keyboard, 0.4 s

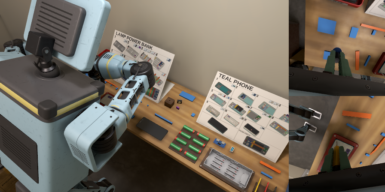R -266 979 909, -1 100 0, -5 0 100, 13. L -387 987 1085, 0 100 0, 81 0 -59, 10. Base. Camera 1075, -1 75 67, 100 1 0

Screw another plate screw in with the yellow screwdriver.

R> a1 q49 x13 L> x9
